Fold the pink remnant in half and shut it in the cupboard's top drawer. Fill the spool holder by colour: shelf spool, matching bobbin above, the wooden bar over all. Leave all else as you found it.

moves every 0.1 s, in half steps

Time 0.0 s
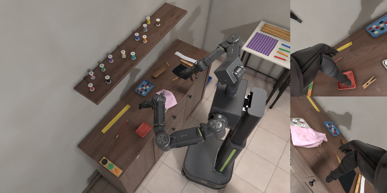C557 R552881540500600500407500536081t513490603i518589604m503590605r489590602l476588586e638814567 L475873470500600500593500464081t513510603i518411604m503410605r489410602l476412586e502831385

R500498498 L500498498
B501499495
B503497482
B506494465
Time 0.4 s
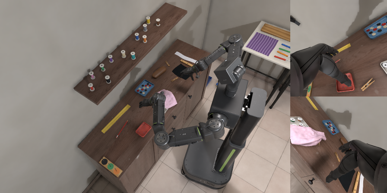C557 R555880542500600500408500540081t513490603i518589604m503590605r489590602l476588586e640815567 L476873476500600500592500460081t513510603i518411604m503410605r489410602l476412586e501831389

B509491451
L503500503 B511489440
B512488434
B512488433
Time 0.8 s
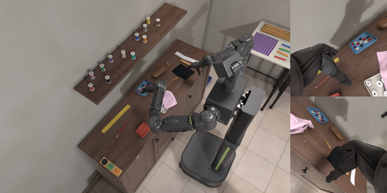C557 R573881558500600500417500556081t513490603i518589604m503590605r489590602l476588586e659815566 L483873507500600500583500444081t513510603i518411604m503410605r489410602l476412586e492831414

B511488438
R503498495 B509490448
B506493462
B503496479
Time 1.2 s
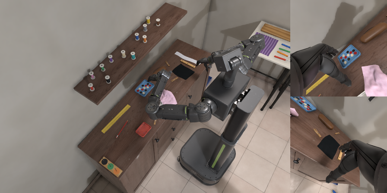C557 R589881567500600499426500567081t513490603i518589604m503590605r489590602l476588586e677814562 L492873529500600499574500433081t513510603i518411604m503410605r489410602l476412586e487831438

hold
hold
hold
hold
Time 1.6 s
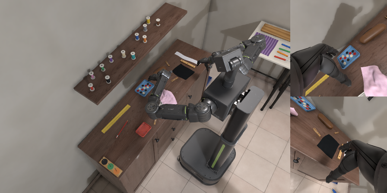C557 R589881566500600500426500567081t513490603i518589604m503590605r489590602l476588586e678814562 L492873529500600500574500433081t513510603i518411604m503410605r489410602l476412586e487831440

hold
hold
hold
hold
hold
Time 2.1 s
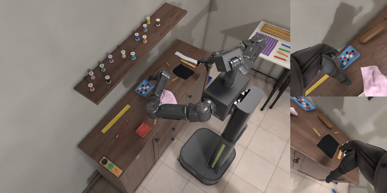C557 R589881567500600500426500567081t513490603i518589604m503590605r489590602l476588586e678814562 L492873529500600500574500433081t513510603i518411604m503410605r489410602l476412586e487831440

Lr500501500
Li501500500m501500500r500517501l501507503
Li502500500r501544489l503531505
Lm502500500r502554464l506551489
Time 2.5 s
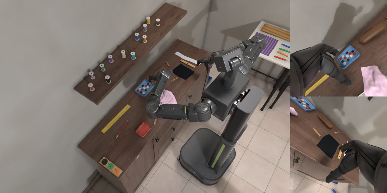C557 R589881567500600500426500567081t513490603i518589604m503590605r489590602l476588586e678814562 L492873529500600500574500433081t513510603i519411604m504410605r490441599l478431591e487831440

Lr502538456l505547465
Ll504524460
Ll501504474
Ll500499493
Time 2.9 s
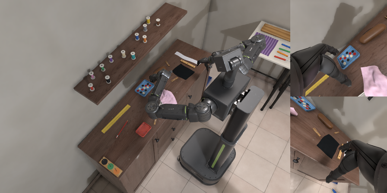C557 R589881567500600500426500567081t513490603i518589604m503590605r489590602l476588586e678814562 L492873529500600500574500433081t513511603i520411604m505410605r492467559l482467552e487831440

Lr500499496l500500498
Rr500499500 Lr500499497
Ri501500500m501500500r500483501l501493503
Ri502500500r501456489l503469505 Ll500500499
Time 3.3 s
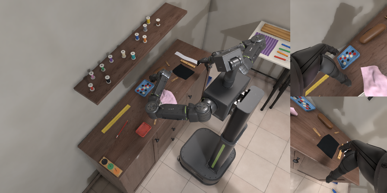C557 R589881567500600500426500567081t513490603i518589604m504590605r489580603l477584588e678814562 L492873529500600500574500433081t513511603i520411604m505410605r492466556l482467551e487831440

Rm502500500r502447464l506449489
Rr502463455l505453465
Rr501486465l504476460
Rl501496474
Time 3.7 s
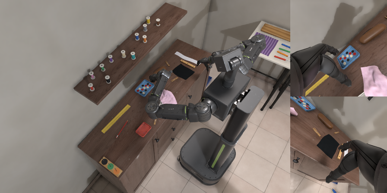C557 R589881567500600500426500567081t513490603i520589604m505590605r491534559l482532555e678814562 L492873529500600500574500433081t513511603i520411604m505410605r492466556l482467550e487831440

Rr500500496l500500493
R499498498500502502500t500502501i500495501m500497500r500500498l500500497 L500500498500502500500t500497501i500505501m500503500
R491500502497508512500t500508501i500489501m500492500 L502508499500516500500t500492501i500511501m500508500e496488493
R484500508494518523500t500511501i500486501m500488500 L504518501500530500500t500488501i500514501m500512500e493484486
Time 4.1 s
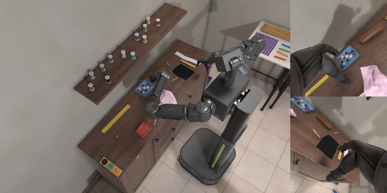C557 R588881567497600499428498569076t513494604i520581606m505585605r491534556l482533550e678814562 L492874529500600500571500430076t513506604i520419606m505416605r492466556l482467550e487831440

R477500511490524533500t500512501i500488500m500488500 L504524501500542500500t500488500i500512500m500512500e492486480
R474500512489526537500t500512500i500489500m500488500 L506526501502546500500t500489500i500511500m500512500
R474500512489528538500t500512500i500489500m500488500 L506526501502546500500t500488500i500511500m500512500
R475502511491528539500t500511500i500489500m500488500 L506526501502546499500t500486500i500511500m500512500e501516480
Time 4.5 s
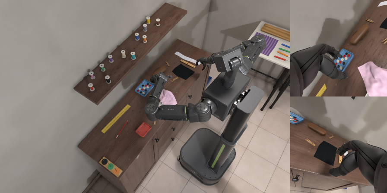C557 R583881570475597495441489580047t513509605i520567606m505569605r491533556l482533550e678815562 L493879530499600500550500413047t513491605i520433606m505431605r492466556l482467550e486830437

R475502511491528539500t500512500i500488500m500488500 L503526503500546498500t500487500i500510500m500512500
R473502510489526538500t500511500i500494500m500489500 L503526503500548500500i500505500m500505500
R474502512489526537500t500509500i500495500m500495500 L505526503500548500500t500497500i500503500m500505500
R473502512489528537500t500503500m500496500 L506526501500548500500t500501500i500502500m500501500
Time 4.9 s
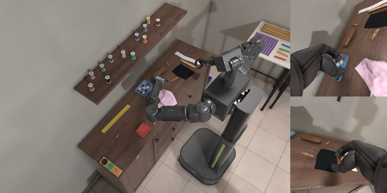C557 R578881572454589495457483589025t513520605i520558606m505558605r491533556l482533550e677817563 L494883531500600499524499403029t513481605i520441606m505439605r492466556l482467550e486832435

R473502512491528539500t500501499i500497499 L506526501502546499500t500495499i500505499m500505499r500500499l500500499
R473502510491528539500t500507498i500495499m500495499r500500499l501500499 L506528501502546499500t500499500i500501500m500501500r500501500l501500500
R473504508489528538500t500501500i501500500m500499500r500501500l501500500 L505528503502546500500t500495499i500502499m500503499r500500499
R473504510489528538500i500502500 L505526503500548500500t500501500i500498500m500499500r500500501
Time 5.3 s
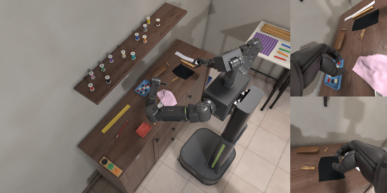C557 R572881574435576499477481595018t513524604i520555605m505555605r492534555l482533549e675823564 L495888532500600500497500400023t513478604i520444605m505442605r492466555l483467550e487833435

R473504510489528537500m500502500r500500501l500500501 L505526503500548500500
R473504510491528537500i500501500 L503526503500546500500
R471504508491528537500 L505526503502546500500
R471504510491528539500 L505526503502546500500
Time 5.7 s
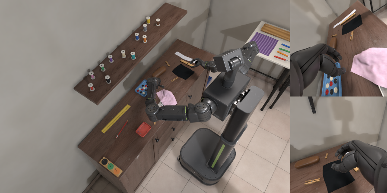C557 R567882577420560507496483599022t513522605i520557605m505557605r492534556l482533550e671832564 L496893533500600500470500405026t513480604i520442605m505441605r492466556l483467550e488835438

R471504510489528538500 L505526503502548500500
R471502510489528538500 L505526503500548500500e514518536
R471504508489528537500 L505526503500548500500e516516539
R470504507491526537500e472588469 L506528501500548500500
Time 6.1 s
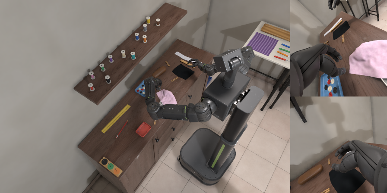C557 R561882579411542518515491598022t513522605i520556605m505557605r492534556l482533550e666842563 L496898534500600500444500417026t513480604i520442605m505441605r492466556l483467550e490838443

R470504507491526537500e479606448 L506526501500548500500
R474504506490526535500e483610432 L505526503502548500500
R486502505493520523500e488580446 L505526503502546500500
R495502503 L507526504500546500500
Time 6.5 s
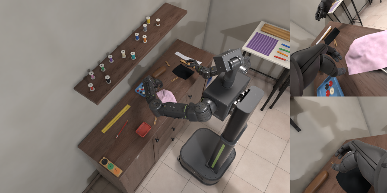C557 R557882581408527528529500596022t513522605i520556605m505557605r492534556l482533550e663858555 L497903534500600500424500435026t513480604i520442605m505441605r492466556l483467550e494841450

L508526502500546500500
L505522503500542500500
L504516501500530500500
hold
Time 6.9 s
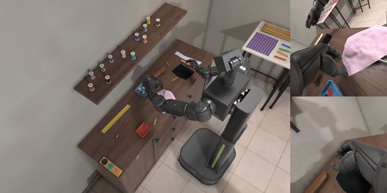C557 R557883581408526529530500595022t513522605i520556605m505557605r492534556l482533550e663860553 L498906535501600500411501454026t513480604i520442605m505441605r492466556l483467550e499843459

hold
L501498496
hold
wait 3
R501496496 L501496496
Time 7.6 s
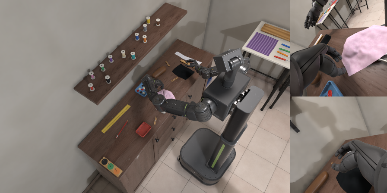C557 R557882581408526529530500595022t513522605i520556605m505557605r492534556l482533550e663860553 L498906535500600500411500455026t513480604i520442605m505441605r492466556l483467550e499843460

L501496494
hold
hold
hold
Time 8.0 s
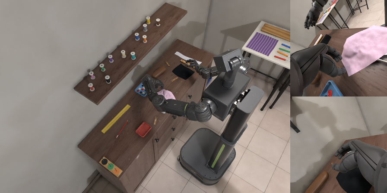C557 R557882581408526529530500595022t513522605i520556605m505557605r492534556l482533550e663860553 L498906535500600500411500455026t513480604i520442605m505441605r492466556l483467550e499843460

L500518498502500499500e508502510
L500536500503500497500
L502548500
L502548499503500497500
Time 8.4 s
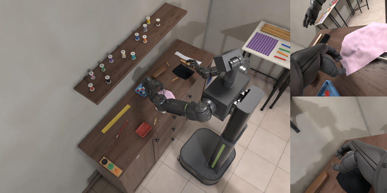C557 R557882581408526529530500595022t513522605i520556605m505557605r492534556l482533550e663860553 L498911535502600501411502455026t513480604i520442605m505441605r492466556l483467550e501844462

L502542499
L501534496
L501520496
hold
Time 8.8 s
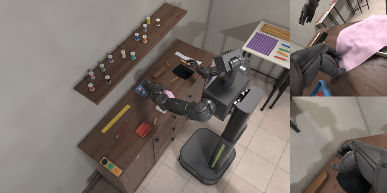C557 R557882581408526529530500595022t513522605i520556605m505557605r492534556l482533550e663860553 L498917535503600502411504455026t513480604i520442605m505441605r492466556l483467550e505847465

hold
hold
Lt500501501
L502502499
L502504499
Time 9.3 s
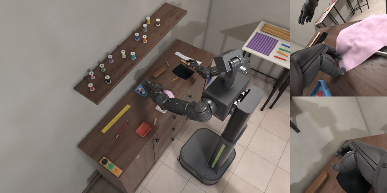C557 R557882581408526529530500595022t513522605i520556605m505557605r492534556l482533550e663860553 L498917535503600502411503455025t513479604i520442605m505441605r492466556l483467550e505847465

Lt500498500i500503500m500503500
Lt500495499i500502500m500502500r500500499
Lt500489497i500504499m500504499r500500497l500500498
Lt501484496i499506499m500506498
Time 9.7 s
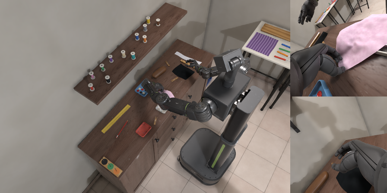C557 R557882581408526529530500595022t513522605i520556605m505557605r492534556l482533550e663860553 L498918535502600502411503455017t513474603i520445605m505444604r492466554l483467549e506847466

hold
Lr500500498l501500498
Lt500496499i500503499m500503499r500500498
Lt500497499i500503499r500500498l501500498
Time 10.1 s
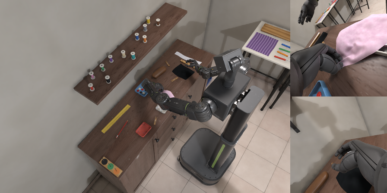C557 R557882581408526529530500595022t513522605i520556605m505557605r492534556l482533550e663860553 L498918536503600502411503455001t514463601i519450604m505449603r492466552l483467547e506847466

Lm500503500r500500498l500500498
Lt500498500i500502500r500500498l500500498
Lt500498500i500502500r500500498l500500498
Lt500497500i500503500m499502500r500500498
L499500496t500496499i500504500m499503500l500499499
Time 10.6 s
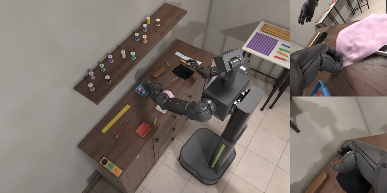C557 R557882581408526529530500595022t513522605i520556605m505557605r492534556l482533550e663860553 L498918536503600502411503455000t514462601i519451604m505452603r492467549l483467544e506847466

Lm500503499r500499498l500499499
Lt500495498i500505499m500503499
Ll500499499
Lt500494498r499499499
L503490495500498500500m500502500
L508464492500496502500r499499500l500499500
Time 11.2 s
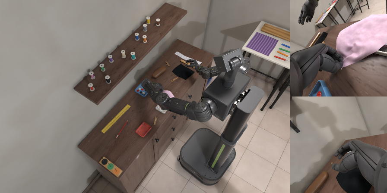C557 R557882581408526529530500595022t513522605i520556605m505557605r492534556l482533550e663860553 L498918535503600502411503455000t514462601i520452604m505454603r492465547l482465543e506847466

L513438487500494502500i499505498m500503499r500499500
L518416484499492504500t500494498
L523408481498488501500r500499499e448458441
L525404481498484501500
